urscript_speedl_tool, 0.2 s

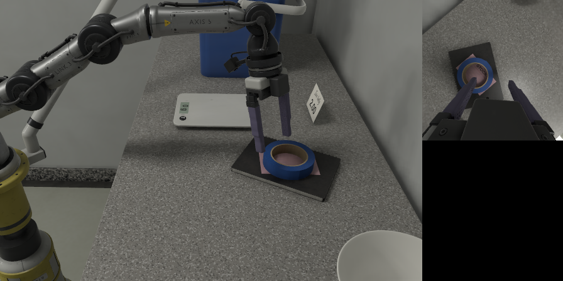R 132 454 648, 18 96 -19, -73 0 -69, 74. Camera 1469, 0 58 81, 100 -1 0

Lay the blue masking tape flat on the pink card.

speedl(in_tool([-0.008, 0.030, -0.098, 0.00, 0.01, 0.00]), a=5)
rq_move(1)
